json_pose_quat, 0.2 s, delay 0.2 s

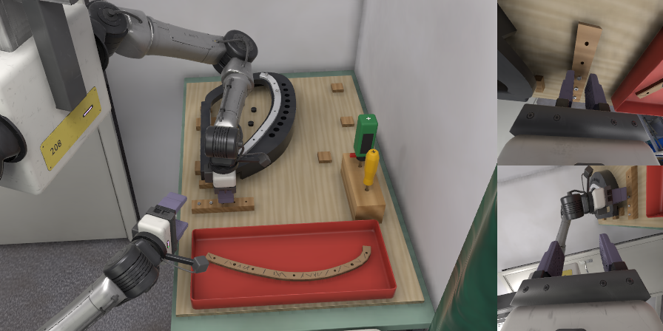R 344 -69 243, 5 99 -14, -1 -14 -99, 60. L 353 165 65, 0 0 -100, 38 -93 0, 22. Base. Camera 738 -718 1084, -25 68 -69, 95 33 -2
{"right": {"position": [0.344, -0.069, 0.243], "rotation": [0.656, -0.755, 0.019, -0.017], "gripper": 0.060}, "left": {"position": [0.353, 0.165, 0.065], "rotation": [0.000, -0.982, -0.191, 0.001], "gripper": 0.022}, "base": [0.000, 0.000, 0.000]}

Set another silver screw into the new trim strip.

{"left": {"position": [0.353, 0.165, 0.048], "rotation": [-0.001, -0.982, -0.191, 0.001]}}
